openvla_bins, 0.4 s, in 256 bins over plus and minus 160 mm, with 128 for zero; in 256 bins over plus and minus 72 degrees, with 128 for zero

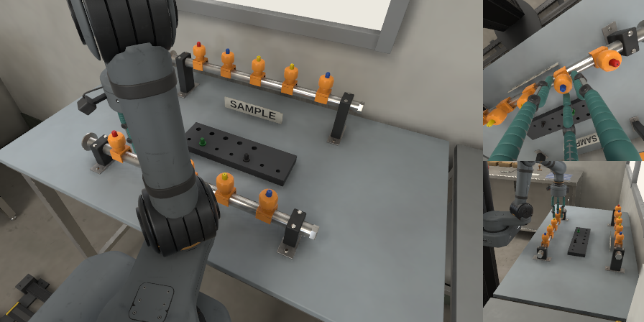R -214 -26 715, -1 70 71, -97 -17 15, 46. Base. Camera 600, 1 -70 -71

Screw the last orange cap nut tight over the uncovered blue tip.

128 128 128 129 72 71 92 128 128 128
